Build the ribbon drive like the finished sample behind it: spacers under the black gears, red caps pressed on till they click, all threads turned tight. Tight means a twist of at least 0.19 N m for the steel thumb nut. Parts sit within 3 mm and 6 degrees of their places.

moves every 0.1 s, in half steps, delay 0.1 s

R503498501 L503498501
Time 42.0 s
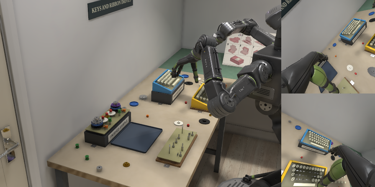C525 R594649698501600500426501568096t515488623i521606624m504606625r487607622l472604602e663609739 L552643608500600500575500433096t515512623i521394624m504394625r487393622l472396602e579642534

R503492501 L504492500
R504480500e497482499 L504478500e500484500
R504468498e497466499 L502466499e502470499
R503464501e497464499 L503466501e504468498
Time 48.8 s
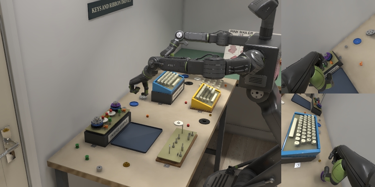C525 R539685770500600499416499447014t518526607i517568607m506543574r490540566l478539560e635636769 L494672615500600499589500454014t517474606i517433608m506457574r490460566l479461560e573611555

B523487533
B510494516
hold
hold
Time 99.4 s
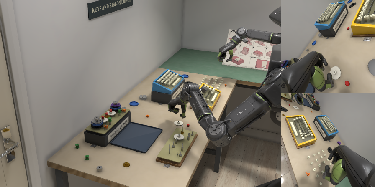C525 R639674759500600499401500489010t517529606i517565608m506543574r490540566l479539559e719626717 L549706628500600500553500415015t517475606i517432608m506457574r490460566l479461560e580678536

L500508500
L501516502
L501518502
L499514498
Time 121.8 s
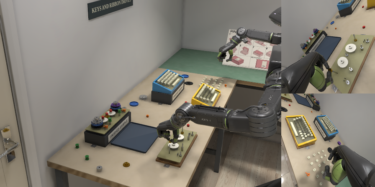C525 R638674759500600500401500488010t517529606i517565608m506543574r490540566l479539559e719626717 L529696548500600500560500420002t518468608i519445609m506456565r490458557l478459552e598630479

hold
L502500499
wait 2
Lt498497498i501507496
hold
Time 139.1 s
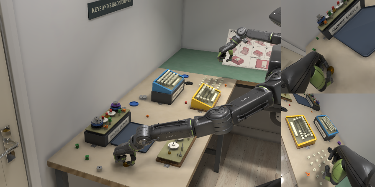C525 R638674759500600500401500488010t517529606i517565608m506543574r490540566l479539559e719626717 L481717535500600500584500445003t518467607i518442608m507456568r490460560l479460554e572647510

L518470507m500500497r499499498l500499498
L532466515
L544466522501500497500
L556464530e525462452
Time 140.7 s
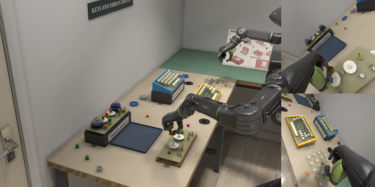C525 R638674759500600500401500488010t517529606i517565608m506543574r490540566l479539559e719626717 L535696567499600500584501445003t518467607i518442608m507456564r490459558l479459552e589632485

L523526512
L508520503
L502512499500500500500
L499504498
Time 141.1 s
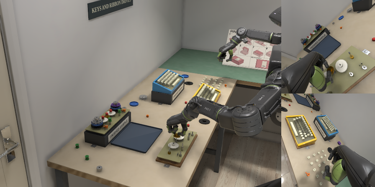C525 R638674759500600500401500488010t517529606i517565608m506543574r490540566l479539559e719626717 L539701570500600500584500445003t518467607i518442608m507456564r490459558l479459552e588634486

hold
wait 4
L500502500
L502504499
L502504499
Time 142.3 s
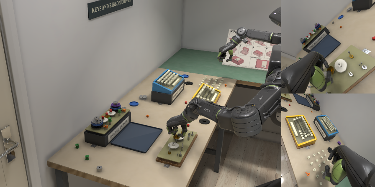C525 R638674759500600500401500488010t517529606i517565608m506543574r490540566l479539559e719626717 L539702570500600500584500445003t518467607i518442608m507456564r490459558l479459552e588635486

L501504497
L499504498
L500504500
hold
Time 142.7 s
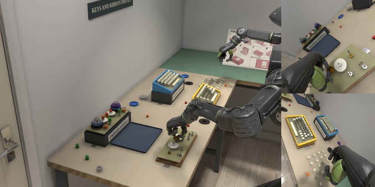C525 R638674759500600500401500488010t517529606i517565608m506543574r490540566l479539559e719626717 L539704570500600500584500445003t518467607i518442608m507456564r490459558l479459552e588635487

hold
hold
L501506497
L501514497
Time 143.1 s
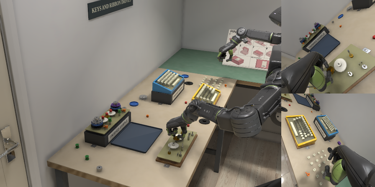C525 R638674759500600500401500488010t517529606i517565608m506543574r490540566l479539559e719626717 L539704570500600500584500445003t518467607i518442608m507456564r490459558l479459552e588635487

L501514497
L501510497
L500508500
hold
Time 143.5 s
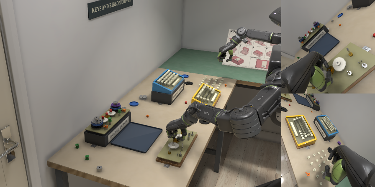C525 R638674759500600500401500488010t517529606i517565608m506543574r490540566l479539559e719626717 L539707570500600500584500445003t518467607i518442608m507456564r490459558l479459552e588636487

L502500499
hold
hold
Lt500499499i500503499r500499500
Lt501500500i500501500r500500499
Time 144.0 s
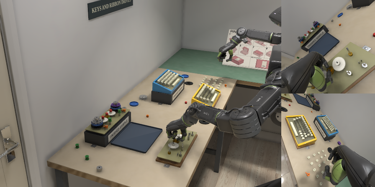C525 R638674759500600500401500488010t517529606i517565608m506543574r490540566l479539559e719626717 L539708570500600500584500445003t518467607i518442608m507456564r490459558l479459552e587637487

Lt500502500i500498500r500501500
Lt500505501i500495500r500501500
Lt499505500i499493499m500500502r500500502l500501502
Lt499502500m500500506r500500502l501502503
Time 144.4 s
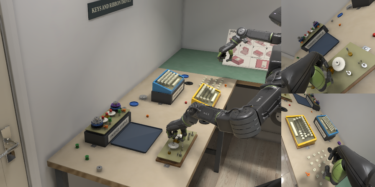C525 R638674759500600500401500488010t517529606i517565608m506543574r490540566l479539559e719626717 L540708570500600500584500445006t518469607i518440608m507456564r490459558l479459552e587637487

Lt500500499r500499504l501503503
Lm500500506r500500504l500501504
L499492498m500500504l500500504
L499478498m500500503r500500502
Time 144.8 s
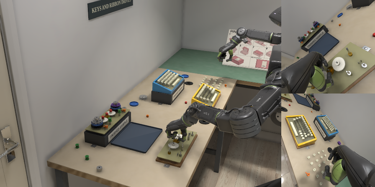C525 R638674759500600500401500488010t517529606i517565608m506543574r490540566l479539559e719626717 L540708570500600500584500445010t517471607i518435608m507456571r490459561l479461556e587637487

L497464508r500500502e494484502
L489456526m499500501r500500502l500500501
L480460550500498500500r500500502
L471478569m500500501
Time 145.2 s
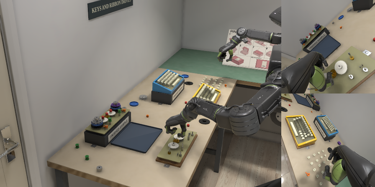C525 R638674759500600500401500489010t517529606i517565608m506543574r490540566l479539559e719626717 L538701572500600500584500445010t518471606i517435608m506457573r490459564l479461559e586634488

L464492583500498500500
L459500592500496500500
L456504597
L458508596501496502500
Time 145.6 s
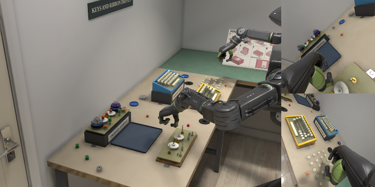C525 R638674759500600500401500488010t517529606i517565608m506543574r490540566l479539559e719626717 L530699590500600500585500447010t518471606i517435608m506457574r490459565l478461559e574638503

L459510593e460512600
L459512593501496502500e466506604
L459514593e475510604
L459516593501498502500
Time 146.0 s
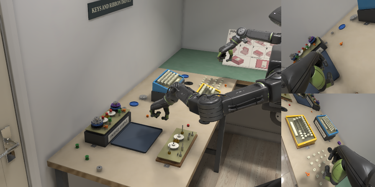C525 R638674759500600500401500488010t517529606i517565608m506543574r490540566l479539559e719626717 L521702611500600500586500449010t518471606i517435608m507457574r490459565l478461559e564640525

L459518592501496502500
L459520592
L463524586501498502500
L469526570501498502500
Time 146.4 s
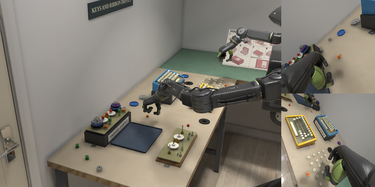C525 R638674759500600500401500488010t517529606i517565608m506543574r490540566l479539559e720626717 L512706632500600500587500451010t518471606i517435608m507457574r490459565l478461559e562644549

L477526549
L486522528501498502500
L492518512
L496512502
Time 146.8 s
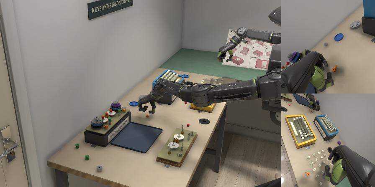C525 R638674759500600500401500488010t517529606i517565608m506543574r490540566l479539559e720626717 L507712645500600499588499452010t518471606i517435608m507457574r490459565l478461559e566647567

L499506498
hold
hold
hold
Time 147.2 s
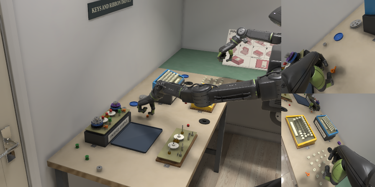C525 R638674759500600500401500488010t517529606i517565608m506543574r490540566l479539559e720626717 L506714645500600500588500452010t518471606i517435608m507457574r490459565l478461559e567648569

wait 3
L506502499502502499500t500502500i500497500
L510506504
L508510503500502500500i500498500
L503512501
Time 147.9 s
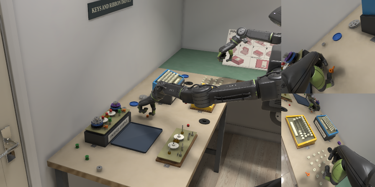C525 R638674759500600500401500488010t517529606i517565608m506543574r490540566l479539559e720626717 L507715646500600500587500451013t518473606i517432608m506457574r490459565l478461559e567649569

L502510499
L501504497
hold
hold
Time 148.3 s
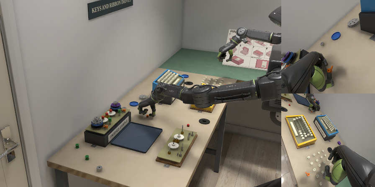C525 R638674759500600500401500488010t517529606i517565608m506543574r490540566l479539559e720626717 L507717646500600500587500451014t518473606i517432608m506457574r490459565l478461559e568650570

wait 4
L503498497t500495500i500505500
hold
Li501505500
Li501505500
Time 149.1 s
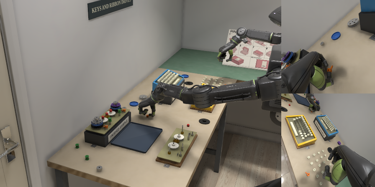C525 R638674759500600500401500488010t517529606i517565608m506543574r490540566l479539559e720626717 L508717646500600500587500451008t518469606i518436608m507457574r490459565l478461559e568650570

Lt500499500i501505500
Lt500503500i500505500
Lt500504500i500505500
Li500505500
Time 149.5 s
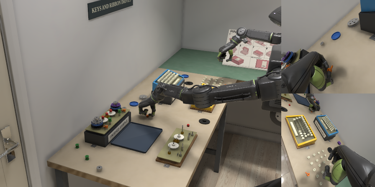C525 R638674759500600500401500488010t517529606i517565608m506543574r490540566l479539559e720626717 L508717646500600500587500451005t518469606i518442608m507457574r490459565l478461559e568650570

Li501505500
Lt500499500
Lt500496499i500502499m500500499
Lt500495500i500502500m499500500
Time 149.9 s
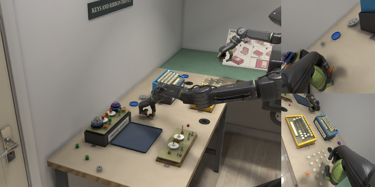C525 R638674759500600500401500488010t517529606i517565608m506543574r490540566l479539559e720626717 L508717646500600500587500451004t518471607i519447608m507457574r490459565l478461559e568650570

Lt500498499i500502499
Lt500498498i501505497m500500497r500500497l501500498
Li501506496
Li501505497r500500497l501499497
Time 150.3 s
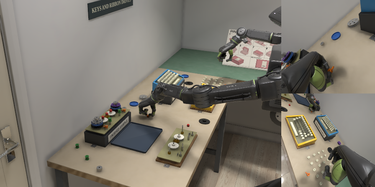C525 R638674759500600500401500488010t517529606i517565608m506543574r490540566l479539559e720626717 L508717646500600500587500451003t518469607i519446608m506456573r490459564l479461558e568650570

Lm500500497r500500497
Lm500500497l500500498
Lm500500497r500500497l500500498
L501494497m500500497l500500498
L502486495
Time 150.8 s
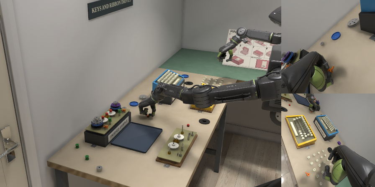C525 R638674759500600500401500488010t517529606i517565608m506543574r490540566l479539559e720626717 L508717646500600500587500451003t518469607i519446608m506456568r490459560l479460555e568650570

L505476487500498500500m500500497r500499498l500499498
L510472472500492500500
L515470454502486499500e481480445
L519470438500480500500
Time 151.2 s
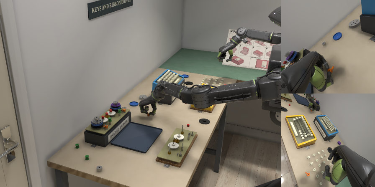C525 R638674759500600500401500488010t517529606i517565608m506543574r490540566l479539559e720626717 L508713644500600500588500453003t518469607i519446608m507456565r490459558l478459553e566648565

L524472423500476500500
L530472411500472500500
L533472403499470498500
L533472399499468498500
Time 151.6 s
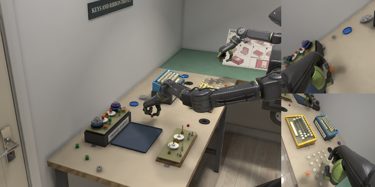C525 R638674759500600500401500489010t517529606i517565608m506543574r490540566l479539559e720626717 L513707628499600500595501469003t518469607i519446608m507456565r490459558l478459552e562645547

L534476396499466498500e505486420
L534478396499466498500e508484423
L533478399499468498500
L535478398499468498500
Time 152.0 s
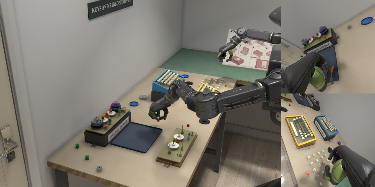C525 R638674759500600500401500488010t517529606i517565608m506543574r490540566l479539559e720626717 L520702607499600501600501494003t518469607i519446608m507456565r490459558l478459552e564642529

L534480396499468498500
L532482397497466499500
L532482397497466499500
L534484396499466498500e532480432
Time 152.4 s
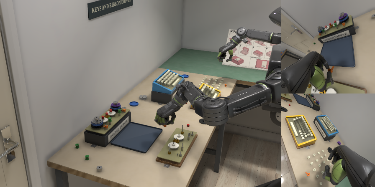C525 R638674759500600500401500488010t517529606i517565608m506543574r490540566l479539559e719626717 L528698585499600501598501518003t518469607i519446608m507456565r490459558l478459552e569640513

L535486394499466498500
L534488396499468498500
L531492404499468498500
L528498412499470498500
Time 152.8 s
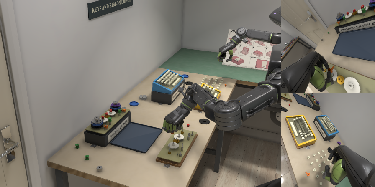C525 R638674759500600500401500489010t517529606i517565608m506543574r490540566l479539559e719626717 L535694563499600501591500542003t518469607i519446608m507456565r490459558l478459552e577637498

L524510424499476498500
L521524432500480500500
L517532447500484500500
L510530467500490500500
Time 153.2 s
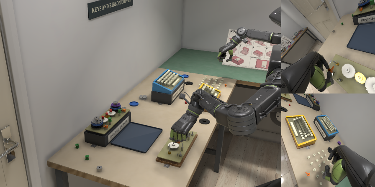C525 R638674759500600500401500488010t517529606i517565608m506543574r490540566l479539559e719626717 L540697546500600501581500559003t518469607i519446608m507456565r490459558l478459552e586635488

L504522485500494500500
L501514493
L499506498
hold
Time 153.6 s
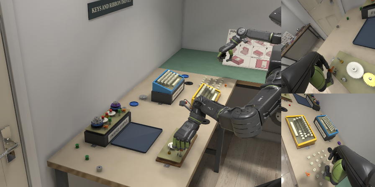C525 R638674759500600500401500488010t517529606i517565608m506543574r490540566l479539559e719626717 L542702541500600501578500563003t518469607i519446608m507456565r490459558l478459552e588636486

hold
L502498499
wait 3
L500502500500504500500
L500504500500506500500
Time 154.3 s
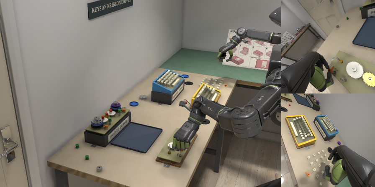C525 R638674759500600500401500488010t517529606i517565608m506543574r490540566l479539559e719626717 L542702542500600501578500563003t518469607i519446608m507456565r490459558l478459552e588636487

L502504499
L501502497
L501502497
L501504497t498498498m500499500r499499499
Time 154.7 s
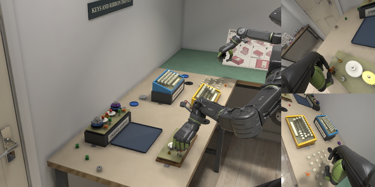C525 R638674759500600500401500488010t517529606i517565608m506543574r490540566l479539559e719626717 L542703542500600500579500561003t518469607i519446608m507456565r490459558l478459552e588636486

L501506497
L500506500
L500504500
L502506499
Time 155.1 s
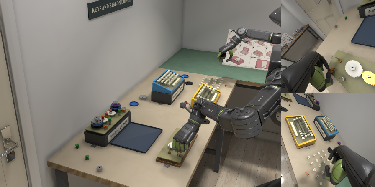C525 R638674759500600500401500488010t517529606i517565608m506543574r490540566l479539559e719626717 L542704542500600500579500561004t517469607i519446608m507455565r490458557l478459552e588636487

hold
hold
hold
L502506499
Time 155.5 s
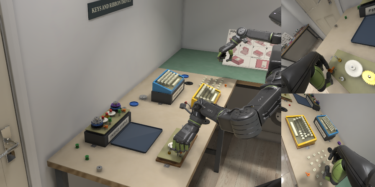C525 R638674759500600500401500488010t517529606i517565608m506543574r490540566l479539559e719626717 L542705542500600500579500561003t516469607i519446608m507455565r490458557l478459552e588637487

L502514499
L500514500
L500510500
hold
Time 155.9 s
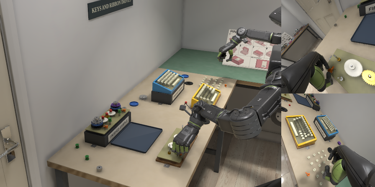C525 R638674759500600500401500488010t517529606i517565608m506543574r490540566l479539559e719626717 L542707542500600501579500561003t516469607i519446608m507455565r490458557l478459552e588637487

hold
hold
Lt500499499i500503499
Lt500501500i500501500
Lt500502500i500498500
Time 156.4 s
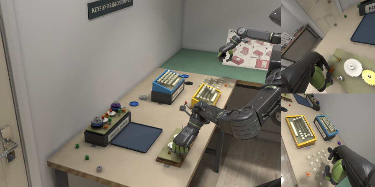C525 R638674759500600500401500488010t517529606i517565608m506543574r490540566l479539559e719626717 L542708542500600501579500561003t516469606i519446608m507455565r490458557l478459552e588638487

Lt500505500i500495500
Lt500503500
Lt501499500i499492500m500501504r500500502l500500502
Lt501497500m500500506r501503504l500500503
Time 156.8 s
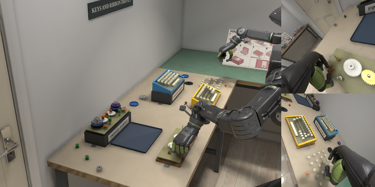C525 R638674759500600500401500489010t517529606i517565608m506543574r490540566l479539559e719626717 L542708542500600501579500561010t516473606i519442608m507455565r490458557l478459552e588638487

Lm500501507r500502506l500501503
L501492497m500500505r500500504
L502478499m500500504r500500504l500500502
L506462508500504500500r500500502l500500502
